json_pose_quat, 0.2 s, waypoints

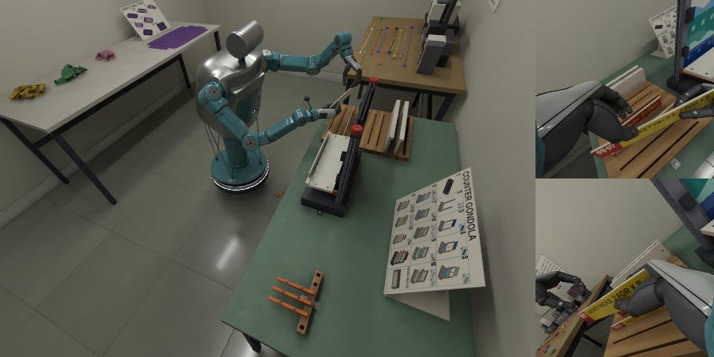R 658 155 888, 5 100 -1, 100 -5 -4, 0, tips 15 37 124, 24 52 125, 6 52 125. L 666 273 951, -1 -35 -94, -100 1 1, 26, tips 15 -26 125, 24 -67 126, 7 -67 125. Base. Camera 1044 -985 1600, -41 53 -74, 82 56 -5
{"right": {"position": [0.658, 0.155, 0.888], "rotation": [0.497, -0.524, -0.478, -0.500], "gripper": 0.000, "thumb": [0.015, 0.037, 0.124], "index": [0.024, 0.052, 0.125], "middle": [0.006, 0.052, 0.125]}, "left": {"position": [0.666, 0.273, 0.951], "rotation": [0.129, 0.694, -0.698, 0.121], "gripper": 0.026, "thumb": [0.015, -0.026, 0.125], "index": [0.024, -0.067, 0.126], "middle": [0.007, -0.067, 0.125]}, "base": [0.000, 0.000, 0.000]}

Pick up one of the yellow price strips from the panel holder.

{"right": {"position": [0.659, 0.155, 0.888], "thumb": [0.017, 0.054, 0.117], "index": [0.022, 0.044, 0.122], "middle": [0.006, 0.044, 0.121]}, "left": {"position": [0.666, 0.273, 0.955]}}
